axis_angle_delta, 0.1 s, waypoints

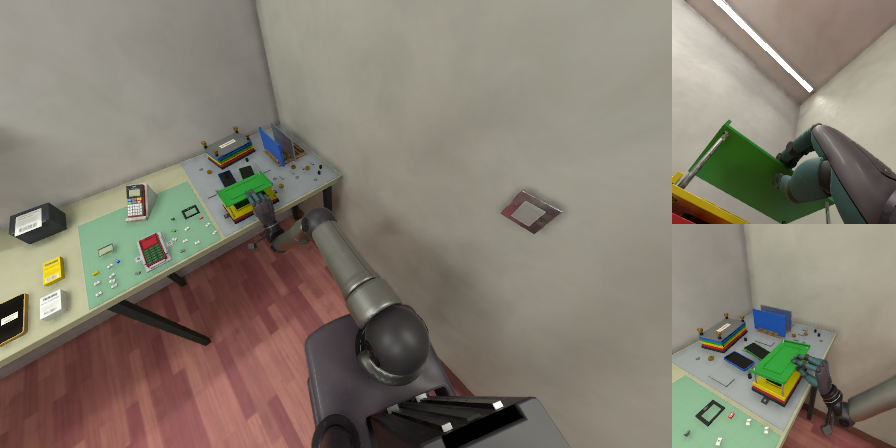R 727 284 952, 93 32 16, -15 -8 99, 0, tips 16 38 124, 24 53 126, 7 54 125, -10 43 56, -22 42 51. Base. Camera 15 134 1599, 58 -17 -80, -28 -96 0

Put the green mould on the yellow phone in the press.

position: 0.0 -0.1 -1.5; rotation: -0.34 0.94 0.04 13.5; gripper: 0.1; thumb: 0.3 1.1 -0.3; index: -0.1 -0.6 -0.3; middle: -0.1 -0.7 -0.4; ring: 0.0 0.0 0.0; little: 0.0 0.0 0.0
base: 0.0 -0.1 0.0
